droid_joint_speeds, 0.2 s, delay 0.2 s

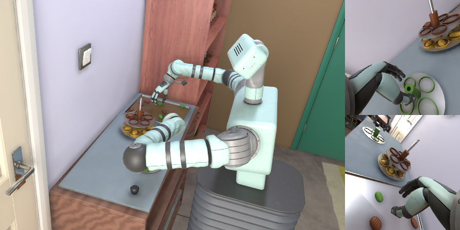R joints 29 75 -18 88 125 -76 -26, 501 -405 94, 0 2 -100, 61 79 1, 35, tips 12 16 104, 18 63 105, 3 63 105. L joints 80 38 -79 126 72 -111 146, 415 7 86, 1 -14 -99, -100 -4 0, 45, tips 13 -10 104, 18 -68 105, 3 -68 105. Torso joints 223. Base. Camera 94 1142 948, 18 -85 -50, -95 -27 12

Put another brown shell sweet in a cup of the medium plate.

[-0.25, -0.04, 0.07, -0.02, -0.09, 0.24, -0.12, 0.56, 0.000, 0.000, 0.000, 0.000, 0.000, 0.000, 0.000, 0.000, 0.000, 0.00, 0.00, 0.00, 0.00, 0.00, 0.00, 0.00, 0.44, 0.000, 0.000, 0.000, 0.000, 0.000, 0.000, 0.000, 0.000, 0.000, 0.000, 0.000, 0.000, 0.00]
